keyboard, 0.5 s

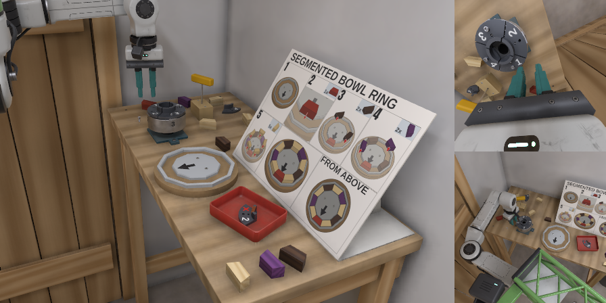R -206 415 1090, 0 100 0, -98 0 -18, 23. Base. Camera 527, 2 48 88, 100 -4 0

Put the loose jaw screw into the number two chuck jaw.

> a30 f45 w34 e13
